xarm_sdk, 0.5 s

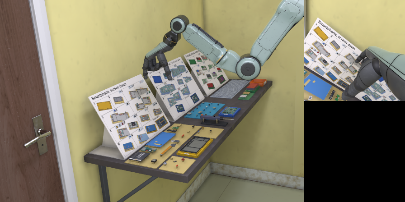R 692 152 288, 0 0 -100, 100 4 0, 75, tips 20 -10 148, 20 116 150, 8 53 90, -13 48 80. Base. Camera -142 1501 649, 52 -80 -29, -85 -52 -9
arm.set_servo_cartesian([692.1, 152.1, 288.0, -180.0, 0.0, 92.0])
arm.set_gripper_position(553)
arm.move_thumb(19.7, -9.6, 148.5)
arm.move_index(19.7, 116.4, 150.1)
arm.move_middle(7.8, 52.6, 89.6)
arm.move_ring(-13.2, 48.3, 79.9)
base.move(0.0, 0.0, 0.0)

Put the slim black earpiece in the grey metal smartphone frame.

arm.set_servo_cartesian([640.8, 215.6, 223.8, -180.8, -0.3, 107.1])
arm.set_gripper_position(340)
arm.move_thumb(19.8, 10.8, 148.7)
arm.move_index(19.8, 96.3, 142.0)
arm.move_middle(7.8, 52.6, 89.5)
arm.move_ring(-13.1, 48.2, 80.6)
base.move(-0.2, 0.0, 0.0)
